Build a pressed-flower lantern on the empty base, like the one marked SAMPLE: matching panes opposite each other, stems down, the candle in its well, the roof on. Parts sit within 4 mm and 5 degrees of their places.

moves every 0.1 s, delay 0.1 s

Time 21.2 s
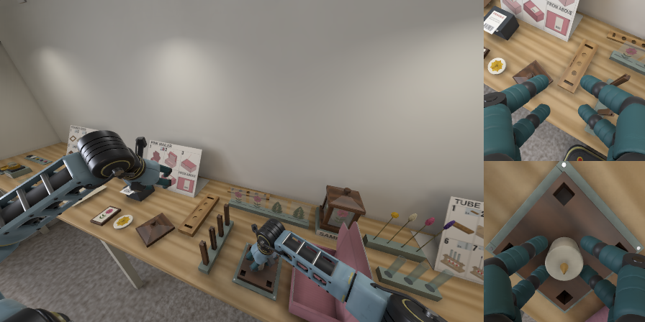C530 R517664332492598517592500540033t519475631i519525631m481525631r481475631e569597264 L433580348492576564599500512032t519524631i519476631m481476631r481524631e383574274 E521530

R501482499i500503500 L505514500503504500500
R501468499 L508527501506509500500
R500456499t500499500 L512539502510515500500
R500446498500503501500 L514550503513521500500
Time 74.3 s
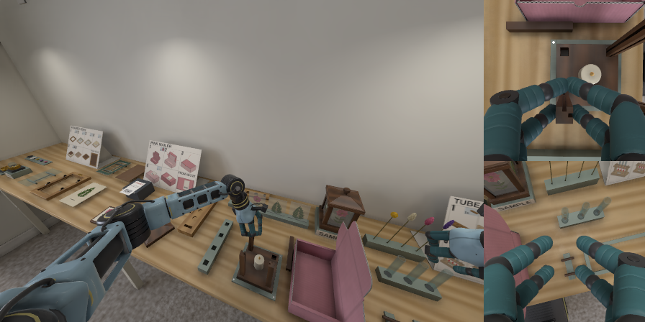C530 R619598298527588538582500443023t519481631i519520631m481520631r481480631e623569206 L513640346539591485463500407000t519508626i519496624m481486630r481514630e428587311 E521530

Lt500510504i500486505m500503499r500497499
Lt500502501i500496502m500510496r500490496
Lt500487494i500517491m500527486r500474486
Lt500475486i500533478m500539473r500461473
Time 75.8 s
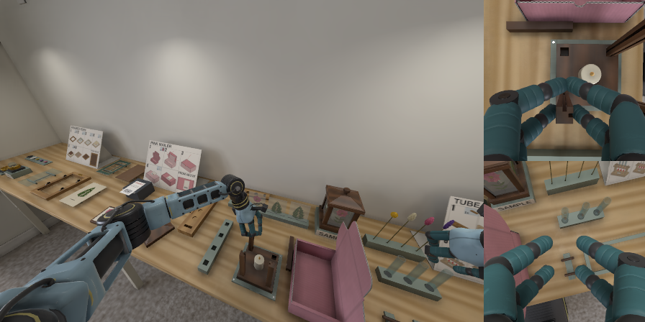C530 R619598298527588538582500443023t519481631i519520631m481520631r481480631e623569206 L513640346539591485463500407000t519508626i519497623m481486630r481514630e428587311 E521530

Lt500490494i500515490m500533479r500467479
Lt500496498i500507496m500525486r500475487
Lt500502501i500498501m500517493r500483493
Lt500508504i500489505m500507498r500493498
Lt500510504i500486506m500503499r500497499
Lt500504502i500493503m500507497r500493497
Lt500488495i500514493m500524488r500476488
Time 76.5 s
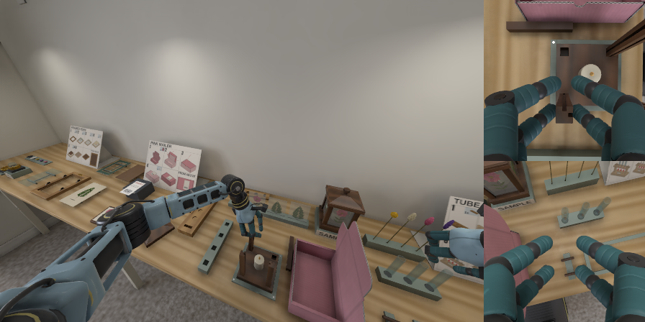C530 R619598298527588538582500443023t519481631i519520631m481520631r481480631e623569206 L513640346539591485463500407013t519516630i519487628m481485631r481515631e428587311 E521530

Lt500476487i500531480m500537476r500463476
Lt500478487i500531478m500540472r500461472
Lt500488493i500519488m500536477r500465477
Lt500491495i500514491m500532480r500468481
Lt500500499i500503498m500521489r500480489
Lt500514504i500485505m500501498r500499498
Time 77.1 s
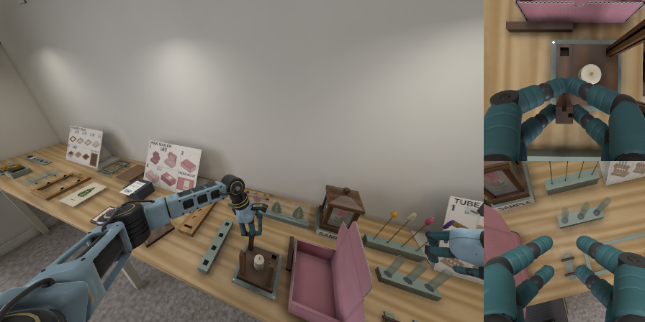C530 R619598298527588538582500443023t519481631i519520631m481520631r481480631e623569206 L513640346539591485463500407000t519508626i519497624m481486630r481514630e428587311 E521530

Lt500522505i500474507m500490501r500511501
Lt500518504i500477506m500488501r500512501
Lt500509502m500489501r500511501
Lt500501500i500495501m500495500r500505500
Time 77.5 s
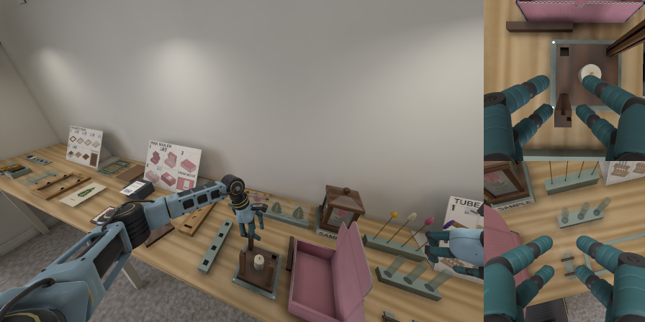C530 R619598298527588538582500443023t519481631i519520631m481520631r481480631e623569206 L513640346539591485463500407038t519528631i519474630m481476631r481524631e428587311 E521530

Lt500499500i500499501m500499500r500501500
Li500501501
Lt500499500
Lt500499500
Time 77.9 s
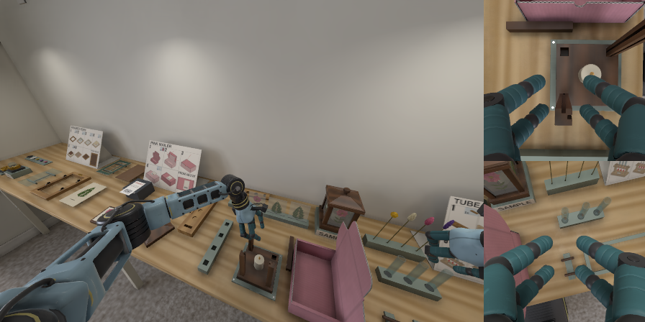C530 R619598298527588538582500443023t519481631i519520631m481520631r481480631e623569206 L513640346539591485463500407038t519527631i519473631m481475631r481526631e428587311 E521530

Li500501500
Lt500499500
hold
L499496499t500499500i500501500
L499487499
L500476499500499500500t500499500i500503500m500502500r500498500
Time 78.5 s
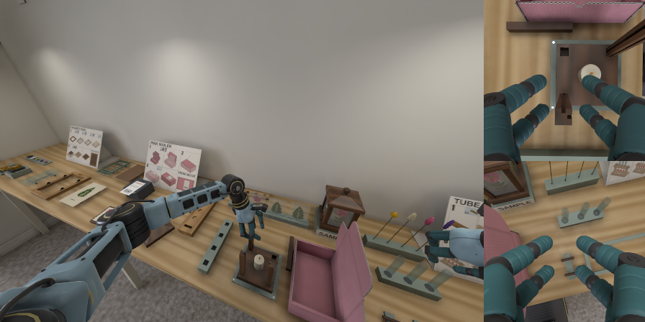C530 R619598298527588538582500443023t519481631i519520631m481520631r481480631e623569205 L513638346539591485463500407035t519525631i519474631m481475631r481526631e428586311 E521530

L503468497500495500500t500495499i500508498m500508498r500493498
L505467494501488501500t500499500i500502500m500502500r500499500
L507476492501474502500i500499500m500499500
L508487491500462503500
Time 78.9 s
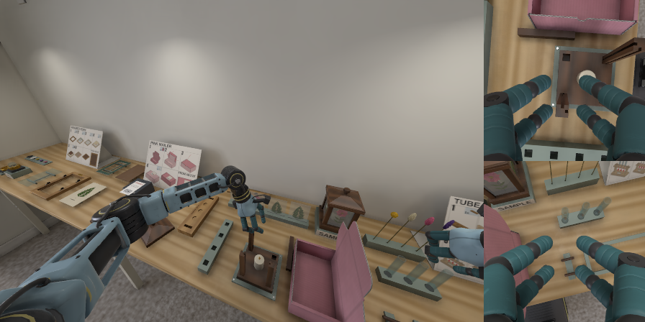C530 R619598298527588538582500443023t519481631i519520631m481520631r481480631e623569205 L515628345539592492478501403029t519523631i519478631m481478631r481523630e426582312 E521530

L511494489500455503500
L513497488499452504500
L514498488499451504500
L514499488498451503500
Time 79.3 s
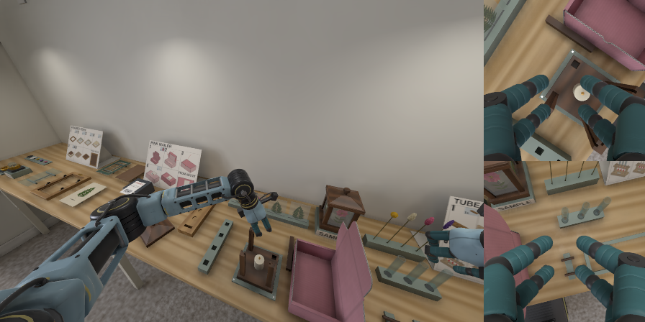C530 R619598298527588538582500443023t519481631i519520631m481520631r481480631e623569206 L519626342533594513536500407032t519524631i519476631m481476631r481524631e428582313 E521530

L514498488498451503500
L514499489498451503500
L514499489497451502500
L514499489497452502500
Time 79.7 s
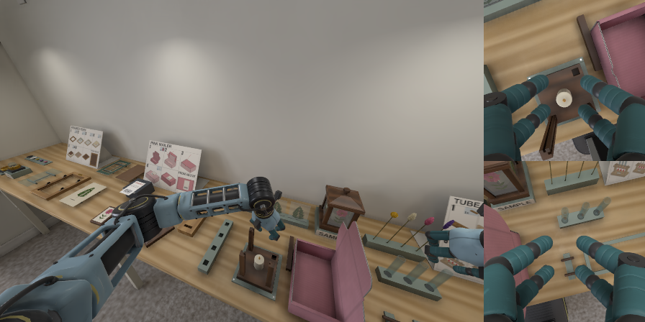C530 R619598298527588538582500443023t519481631i519520631m481520631r481480631e623569206 L524626338517595525583500444032t519524631i519476631m481476631r481524631e439584314 E521530

L514499489496452501500
L514499489496451501500
L514499489496451500500
L514499489496452499500e536493497
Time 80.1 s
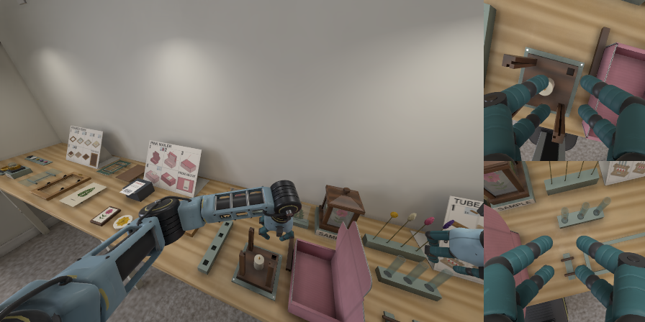C530 R619598298527588538582500443023t519481631i519520631m481520631r481480631e623569206 L529626334499597525600500503032t519524631i519476631m481476631r481524631e454585313 E521530

L513499490496452498500e532485499
L513498490497452498500e528481499
L512498491497451497500e526483498
L512498491497451497500e523484497
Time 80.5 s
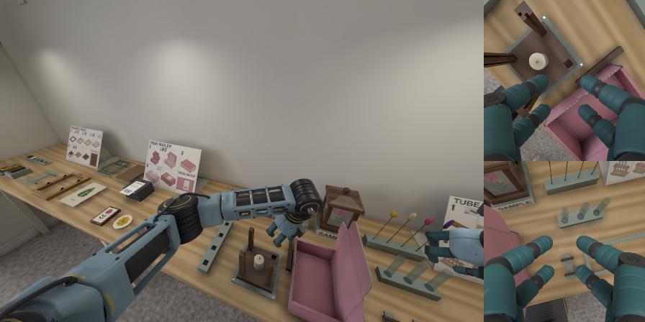C530 R619598298527588538582500443023t519481631i519520631m481520631r481480631e623569206 L534626330488598516580500560032t519524631i519476631m481476631r481524631e465579313 E521530

L512499491497452496500
L512499490498452495500
L512499490499452495500
L512499490499452495500
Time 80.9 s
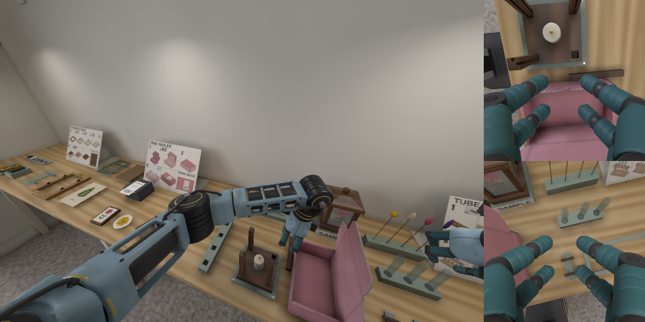C530 R619598298527588538582500443023t519481631i519520631m481520631r481480631e623569206 L539626327487599505531500595032t519524631i519476631m481476631r481524631e471578311 E521530

L512499490500452495500
L512499490500451495500
L512499490501451495500
L511499490502452495500
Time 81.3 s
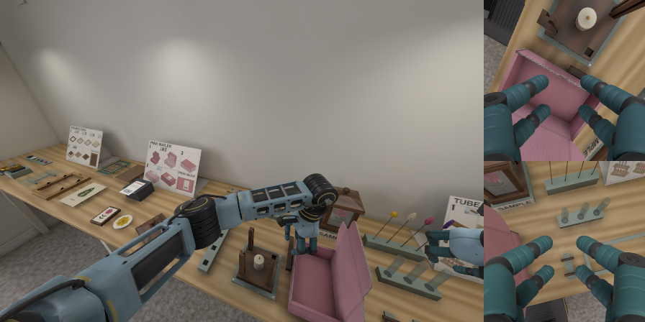C530 R619598298527588538582500443023t519481631i519520631m481520631r481480631e623569206 L544625323492600498470500595032t519524631i519476631m481476631r481524631e474580309 E521530

L511499489503452495500
L511499489503453496500
L511499490503456496500
L509499491502461497500
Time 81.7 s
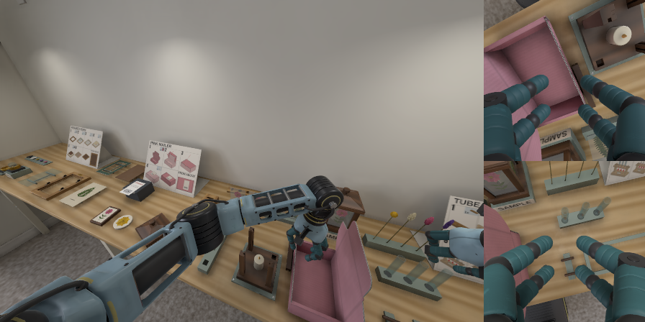C530 R619598298527588538582500443023t519481631i519520631m481520631r481480631e623569206 L549625320498600498422499562032t519524631i519476631m481476631r481524631e475583307 E521530

L507499493502470498500
L504499495502479499500
L501500497501489499500
hold
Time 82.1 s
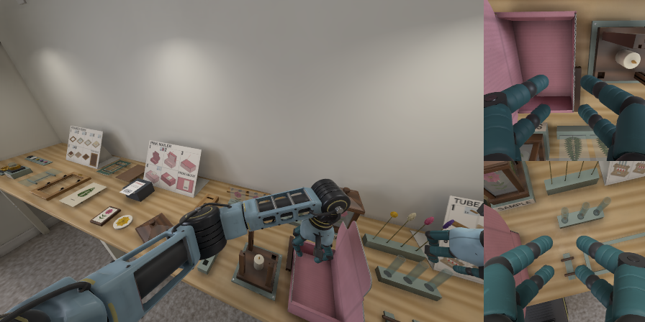C530 R619598298527588538582500443023t519481631i519520631m481520631r481480631e622569206 L551625318500600500407500536032t519524631i519476631m481476631r481524631e477584306 E521530

hold
L499499499500500500500
L499499499
hold
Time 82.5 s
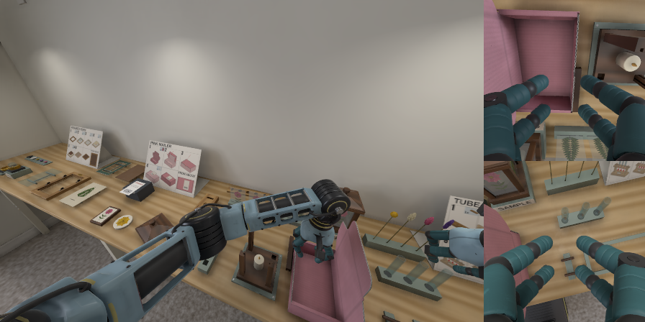C530 R619598298527588538582500443023t519481631i519520631m481520631r481480631e623569206 L552625318500600500406500535032t519524631i519476631m481476631r481524631e477584306 E521530

B501500500
B507502500
B518504499
B528507499
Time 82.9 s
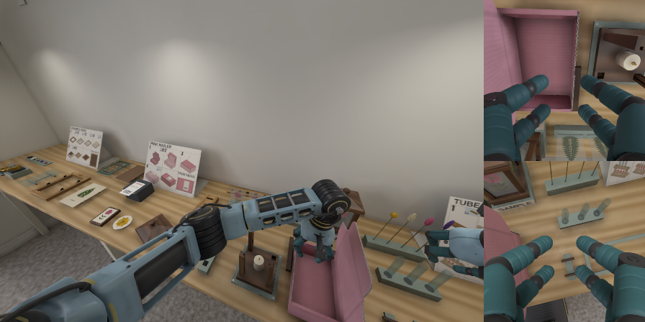C530 R619598299527588539582500443023t519481631i519520631m481520631r481480631e623570208 L552625319500600501406500535032t519524631i519476631m481476631r481524631e477584308 E521530

B537509498
B544511498
B548512498
B549512498
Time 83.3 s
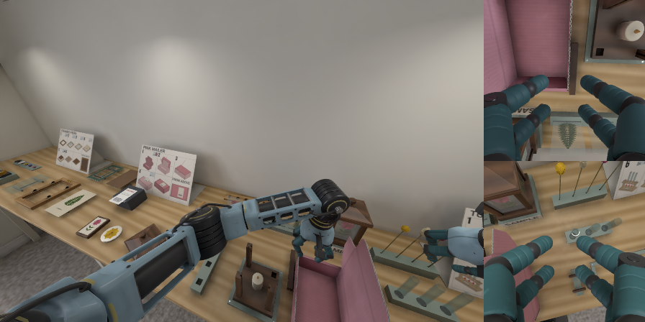C530 R619598299527588538582500443023t519481631i519520631m481520631r481480631e622569206 L551625318500600500406500535032t519524631i519476631m481476631r481524631e477584306 E521530

B548511498
B544510498
B537509498
B529507499
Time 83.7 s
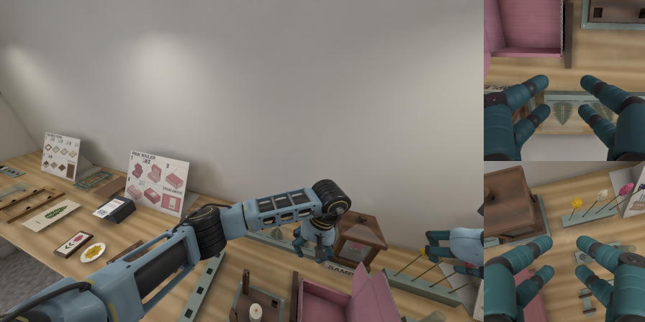C530 R619598298527588538582500443023t519481631i519520631m481520631r481480631e622569204 L551625317500600500406500535032t519524631i519476631m481476631r481524631e476584305 E521530

B519505500
B509502500
hold
hold
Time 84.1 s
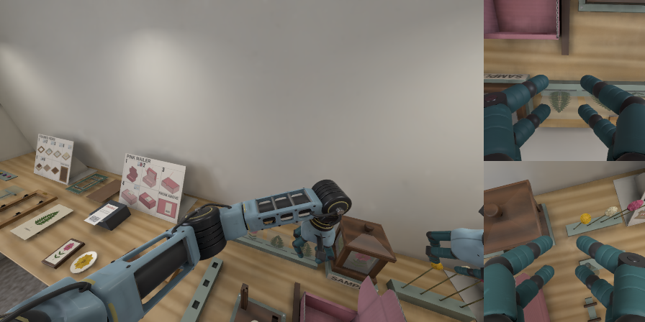C530 R618598297527588538582500443023t519481631i519520631m481520631r481480631e623569204 L551625317500600500406500535032t519524631i519476631m481476631r481524631e477584305 E521530

hold
hold
hold
hold
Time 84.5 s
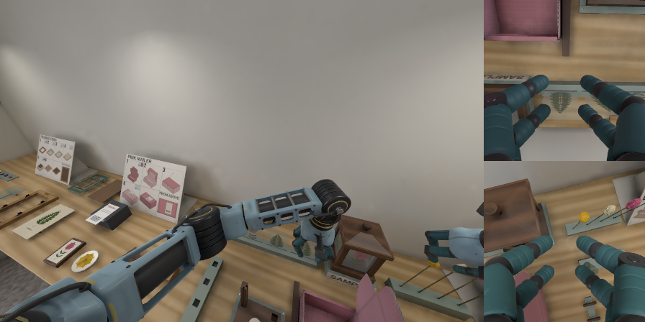C530 R618598298527588538582500443023t519481631i519520631m481520631r481480631e622569206 L551625318500600500406500535032t519524631i519476631m481476631r481524631e477584306 E521530

hold
hold
L498509499
L498522500
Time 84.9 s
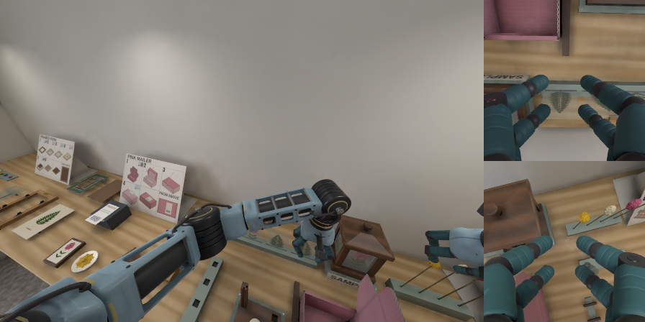C530 R619598298527588538582500443023t519481631i519520631m481520631r481480631e623569206 L552626318500600500406500535032t519524631i519476631m481476631r481524631e477584306 E521530

L497536500
L497545500
L497550499
L497552499
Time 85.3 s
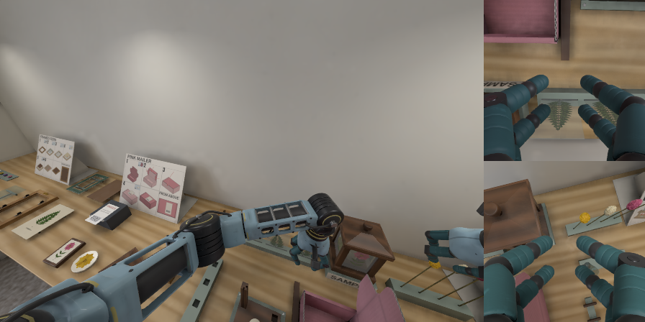C530 R619598298527588538582500443023t519481631i519520631m481520631r481480631e623569206 L551641318499600500406499535032t519524631i519476631m481476631r481524631e476590304 E521530

L497551499
L497549500
L497541499
L497530499
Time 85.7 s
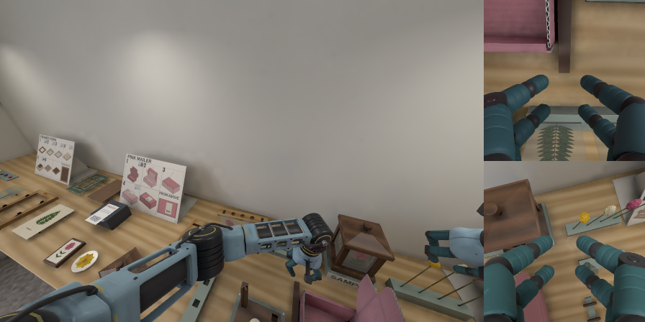C530 R619598298527588538582500443023t519481631i519520631m481520631r481480631e623569206 L550660318499600500406499535032t519524631i519476631m481476631r481524631e476595300 E521530

L498516499
hold
hold
hold
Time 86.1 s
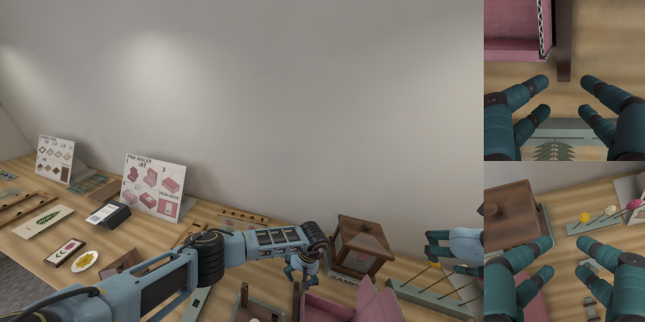C530 R619598298527588538582500443023t519481631i519520631m481520631r481480631e623569206 L550664318500600500406500535032t519524631i519476631m481476631r481524631e477597299 E521530

L499510500500499500500
L499520500
L499526499
L499524499t500494500i500506500m500505500r500495500
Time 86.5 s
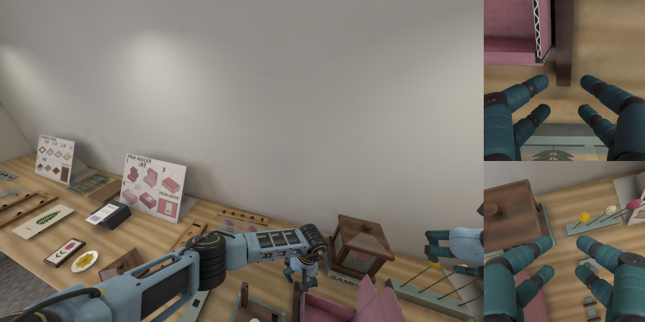C530 R619598298527588538582500443023t519481631i519520631m481520631r481480631e623569206 L550670318499600500406500534032t519524631i519476631m481476631r481524631e479598297 E521530

L499516499t500496499i500504499m500503499r500496499
L499507499t500488496i500518494m500518494r500482494
Lt500496500i500504500m500504500r500496500
Li500502502m500501502r500499502
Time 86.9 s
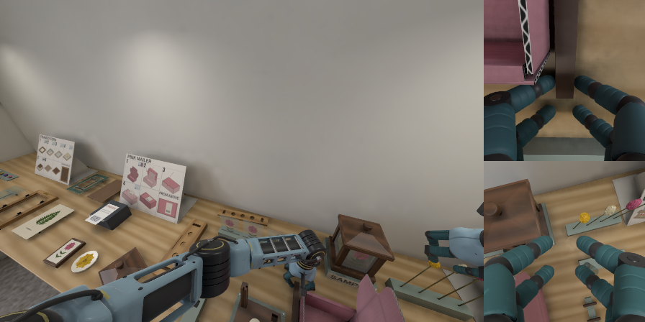C530 R619598298527588538582500443023t519481631i519520631m481520631r481480631e622569206 L551674318500600500406500534015t519516629i519485629m481487628r481513628e480599295 E521530

Lt500504502i500495502m500499503r500501503
hold
Lt500488496i500517493m500516493r500484493
Lt500476489i500534482m500530482r500470482
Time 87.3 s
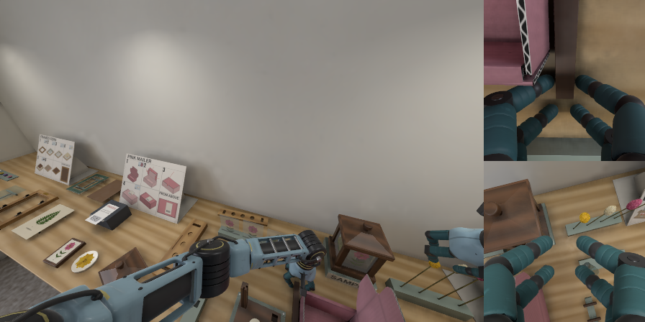C530 R619598298527588538582500443023t519481631i519520631m481520631r481480631e623569206 L551674318500600500406500534016t519516631i519485630m481489630r481511630e480599295 E521530

Lt500501500i500499500m500499500r500501500
Lt500491497i500514495m500509497r500491497
Lt500482492i500527485m500521488r500479488
L498498499t500477488i500533479m500528481r500472481
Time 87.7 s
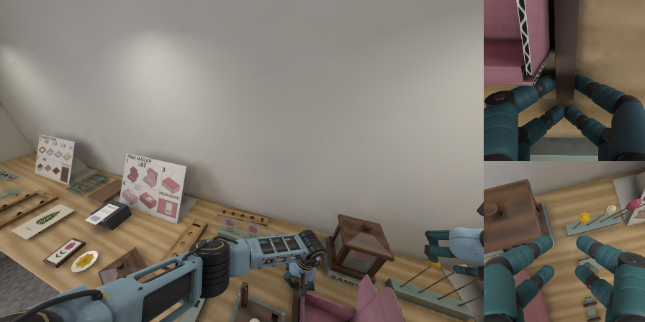C530 R619598298527588538582500443023t519481631i519520631m481520631r481480631e623569206 L551674318500600500406500534012t519515630i519486630m481495628r481505628e480599295 E521530

L497491499t500480490i500530482m500524484r500475484
L495482499500501499500t500481491i500529484m500523486r500477486
L494472499501503499500t500482492i500528485m500522487r500478487
L494464500501506499500t500483492i500527485m500521487r500479487
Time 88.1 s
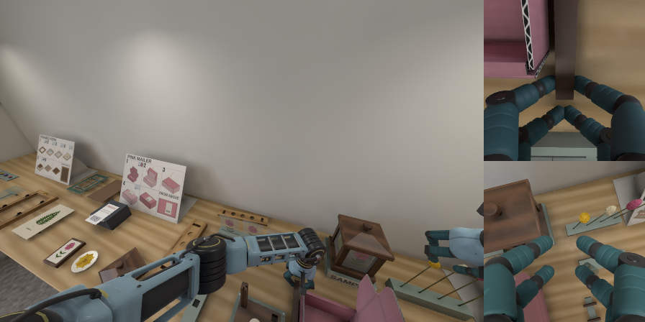C530 R618598298527588538582500443023t519481631i519520631m481520631r481480631e622569206 L549669318501600501406500535011t519514630i519486630m481495628r481505628e476598298 E521530

L495456500502509500500t500484493i500526486m500520488r500480488
L496451499502512500500i500525487m500519489r500481489
L496453499503517499500
L495460498504523498500t500485494i500524488m500518490r500482490
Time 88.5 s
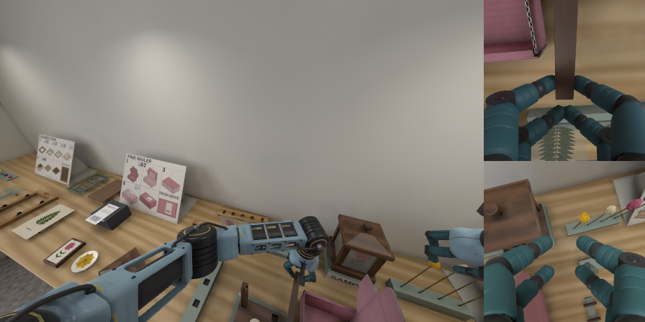C530 R619598298527588538582500443023t519481631i519520631m481520631r481480631e623569206 L548652318502600504413500549011t519514630i519486630m481495628r481505628e471594304 E521530

L494468498504528497500
L494472498504531496500i500523488m500517490
L493475498504532496500
L492477498504532495500t500486495i500522490m500516491r500484491
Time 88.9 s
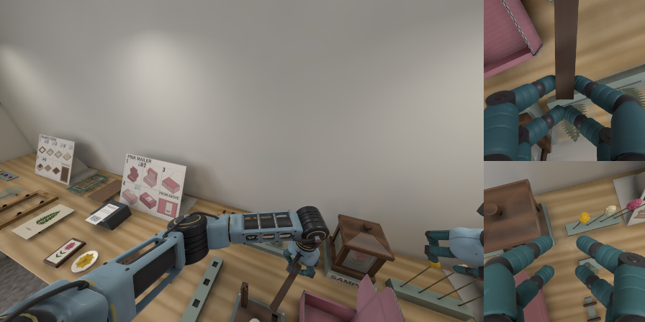C530 R619598298527588538582500443023t519481631i519520631m481520631r481480631e623569206 L547642318509599508436500577012t519514630i519486630m481495628r481505628e465590308 E521530

L490480497505530492500
L489481498505529489500
L488484498505528486500t500487495i500521490m500515492r500485492
L487486499505527484500t500488495i500519491m500513493r500487493
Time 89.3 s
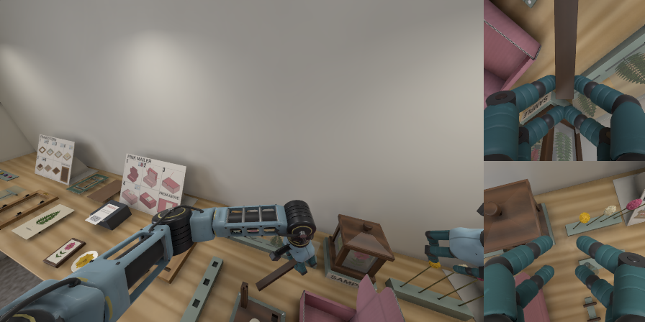C530 R619598298527588538582500443023t519481631i519520631m481520631r481480631e623569206 L544635317525596508470500595012t519514630i519486630m481495628r481505628e453589312 E521530

L486488499504526482500t500489496i500518492m500512494r500488494
L486489500502526481500t500490496i500517492m500511494r500489494
L485490500500526480500
L484492501499526480500i500516493m500510495r500490495
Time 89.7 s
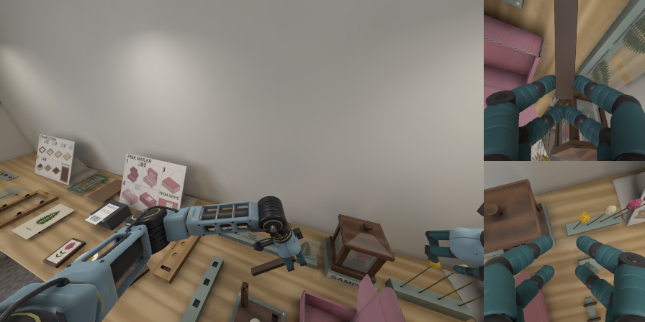C530 R619598298527588538582500443023t519481631i519520631m481520631r481480631e623569206 L540631317546589501498500600012t519514630i519486630m481494628r481505628e441590312 E521530

L484495503497526481500t500491496
L484497504496525480500
L484499504494520478500
L483501505493513476500t500489496i500518492m500512494r500488494
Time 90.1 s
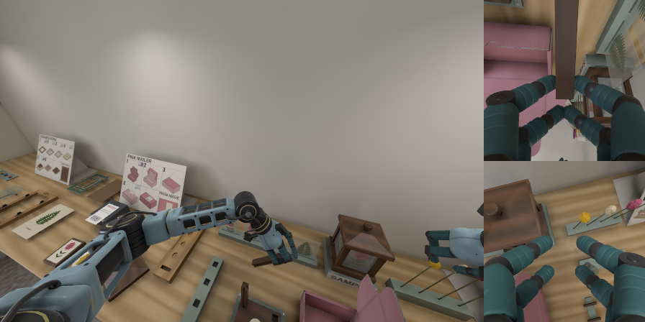C530 R619598298527588538582500443023t519481631i519520631m481520631r481480631e623569206 L535629318565572477533500594012t519515630i519486630m481494628r481506629e426594307 E521530

L482504505491506474500t500488496i500519491m500514493r500486493
L481506506490501473500t500488495r500486492
L481509506489499472500i500520491
L482511506489498472500i500519491m500513493r500487493
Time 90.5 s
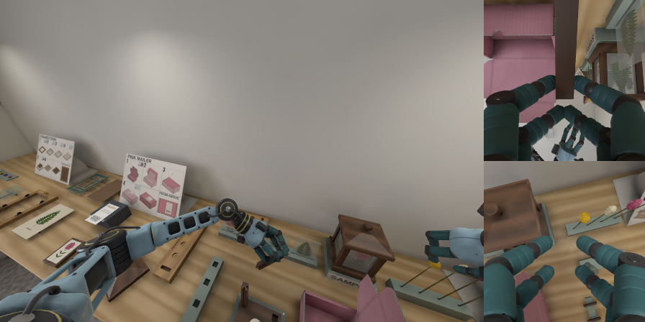C530 R619598298527588538582500443023t519481631i519520631m481520631r481480631e623569206 L529630320583544467537500593012t519514630i519486630m481494628r481505628e418601299 E521530

L485512505491498476500
L488511503493498481500
L493507501496499489500
hold
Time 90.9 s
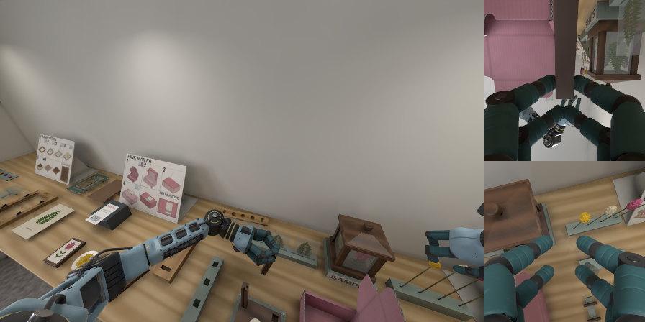C530 R619598298527588538582500443023t519481631i519520631m481520631r481480631e623569206 L525633322592520465535500594012t519514630i519486630m481494628r481505628e417608292 E521530

hold
L499500499500500499500
Lt500489496
L499499499
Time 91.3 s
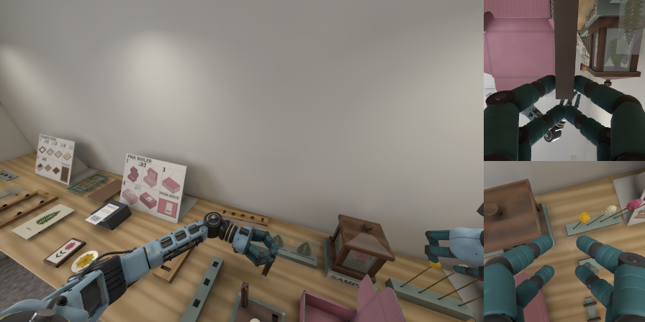C530 R619598298527588538582500443023t519481631i519520631m481520631r481480631e623569206 L525633322592517465535499594012t519514630i519486630m481494628r481505628e417609291 E521530

L499500499
L499505499498500496500
L499510500496500492500
L499513500495499490500i500518492m500512494r500488494
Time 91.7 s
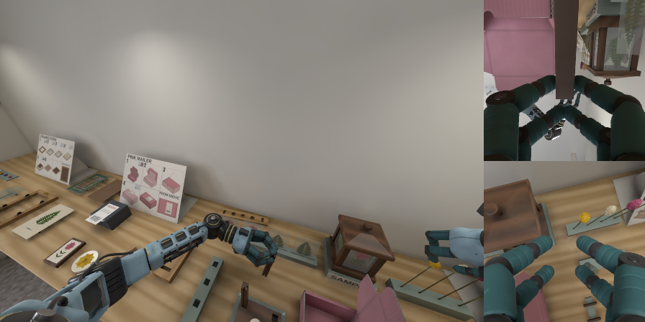C530 R619598298527588538582500443023t519481631i519520631m481520631r481480631e623569206 L525635322593512465535500594012t519515630i519486630m481494628r481505628e419611290 E521530

L498512500496499491500t500490496
L498510500498499494500
L499507500
L499506499
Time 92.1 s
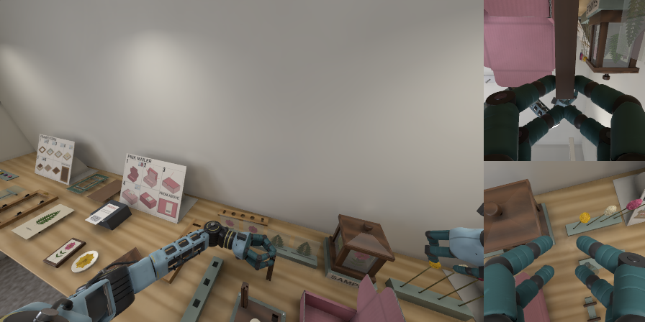C530 R619598298527588538582500443023t519481631i519520631m481520631r481480631e623569206 L524638322594503466534501594012t519515630i519486630m481494628r481506629e422614287 E521530

L499505499
hold
hold
hold
Lt500495498i500509496m500506497r500494497
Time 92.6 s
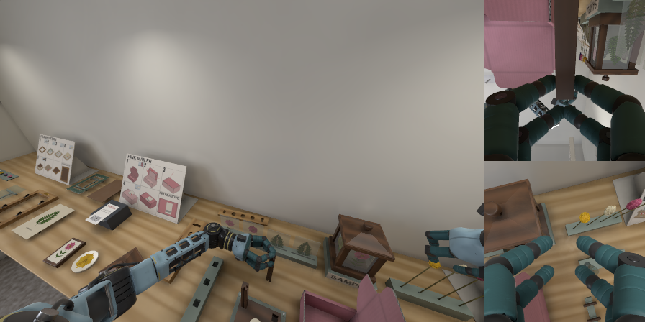C530 R619598298527588538582500443023t519481631i519520631m481520631r481480631e623569206 L524640323594503466534501594012t518515630i519486630m481494628r481506629e423615287 E521530

Lt501500500i500499500m500501500r500501500
Lt500502500i500498500m500498500r500502500
Lt500504500i500496500m500496500r500504500
Lt500510500i500491500m500486501r500513501
Li500491501m500485502r500514502
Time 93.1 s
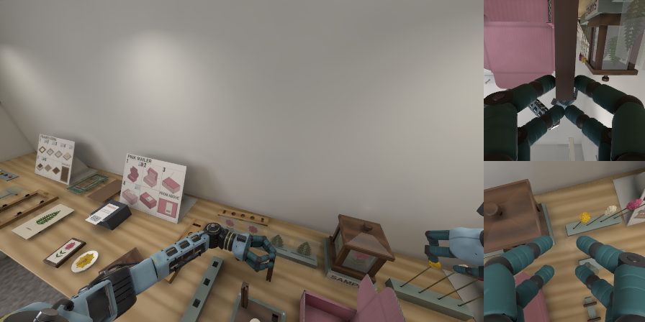C530 R619598298527588538582500443023t519481631i519520631m481520631r481480631e623569206 L524640323594503466534501594018t519517630i519483630m481492629r481508629e423615287 E521530

Lt500505501i500494501m500487502r500512502
Lr500508501
Li500499500
Lm500498500
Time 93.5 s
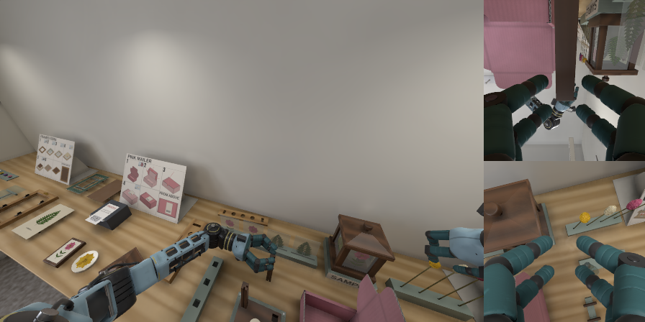C530 R619598298527588538582500443023t519481631i519520631m481520631r481480631e623569206 L524640323594503466534501594034t519525631i519475631m481477631r481523631e423615287 E521530

L499494499m500498500
L499484499
L499474499
L500467499
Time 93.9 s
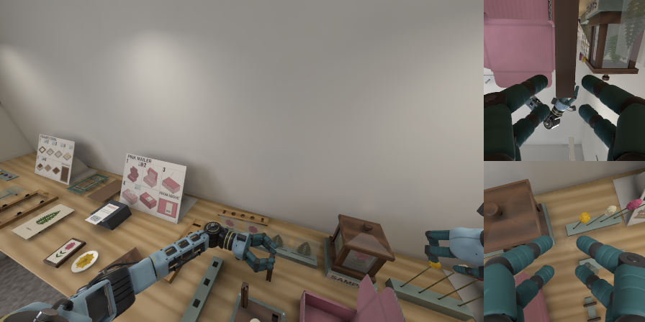C530 R619598298527588538582500443023t519481631i519520631m481520631r481480631e623569206 L524638322594503466534501594034t519525631i519475631m481475631r481525631e422614287 E521530

L500469500501504504500
L501478501504511511500
L501487502508517518500
L501493503512520522500
